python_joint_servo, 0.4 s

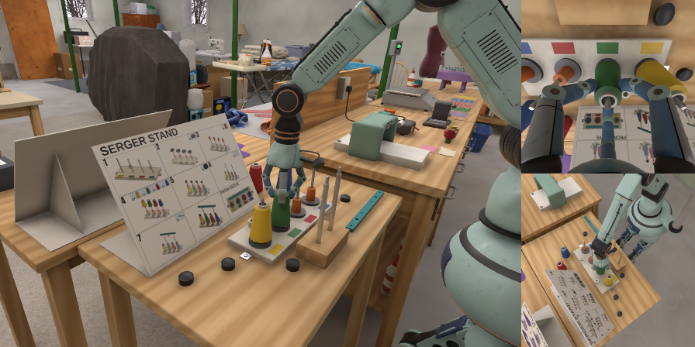R joints -21 29 103 -4 40 -40, 447 180 112, -1 0 -100, 45 89 0, 35, tips 0 -25 146, 22 12 146, -22 13 146. Torso joints 279. Camera 38 811 505, 55 -73 -41, -78 -62 5
arm.servo_j([-0.369, 0.514, 1.803, -0.065, 0.704, -0.692])
arm.gripper.move(0.035)
arm.move_thumb(0.000, -0.025, 0.146)
arm.move_index(0.022, 0.012, 0.146)
arm.move_middle(-0.022, 0.013, 0.146)
torso.move(0.279)

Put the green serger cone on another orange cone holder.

arm.servo_j([-0.369, 0.513, 1.804, -0.065, 0.703, -0.692])
arm.gripper.move(0.050)
arm.move_thumb(0.000, -0.034, 0.146)
arm.move_index(0.030, 0.017, 0.146)
arm.move_middle(-0.030, 0.016, 0.146)
